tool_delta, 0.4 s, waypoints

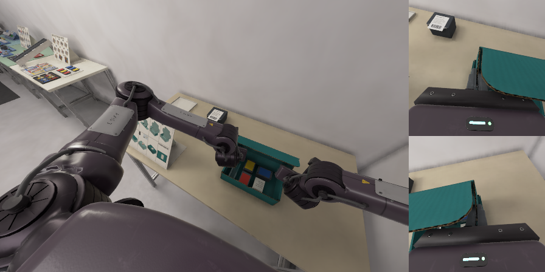R 354 525 261, 42 66 62, 81 5 -59, 2. L 146 524 385, 33 66 67, 91 -5 -41, 2. Base. Head 26 49. Camera 717, 0 75 66, 100 0 0

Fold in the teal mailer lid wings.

R472504500504519497498 L471496500497519503523 B500500500
